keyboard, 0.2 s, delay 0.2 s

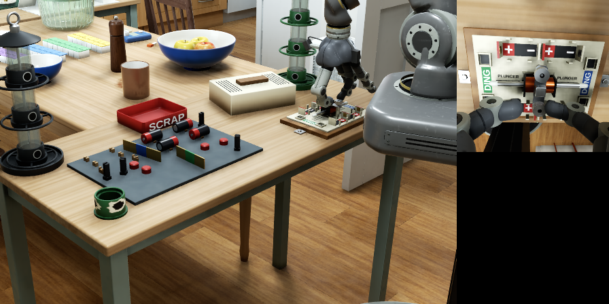R 279 585 1583, 3 100 3, 72 -4 70, 27, tips 0 -25 157, 30 119 162, 0 25 161, -30 122 159. Base. Camera 1403, 0 42 91, 100 -1 0

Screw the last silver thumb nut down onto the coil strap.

> d5 s14 x4 middle 0 -3 -1
